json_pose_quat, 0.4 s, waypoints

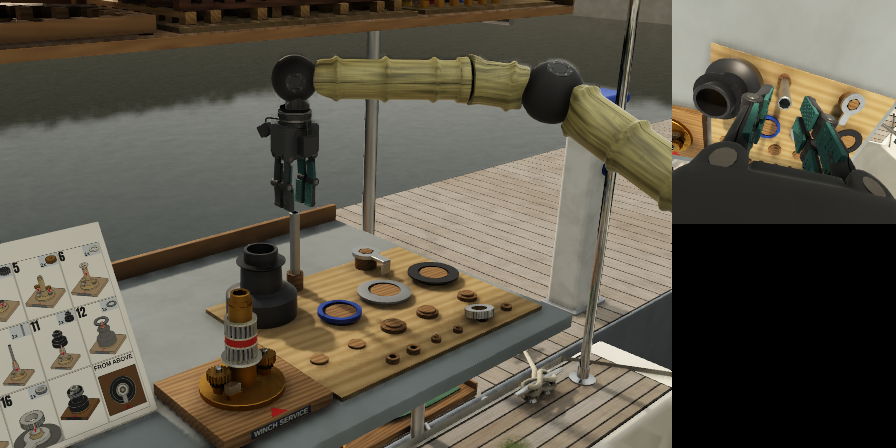R 929 -216 205, 0 0 -100, -40 -92 0, 38. Camera 210 1055 684, 42 -84 -34, -89 -45 1
{"arm": {"position": [0.929, -0.216, 0.205], "rotation": [0.001, -0.979, 0.206, -0.001], "gripper": 0.038}}

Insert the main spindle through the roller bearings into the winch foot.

{"arm": {"position": [0.930, -0.216, 0.180], "rotation": [0.001, -0.980, 0.201, -0.001]}}
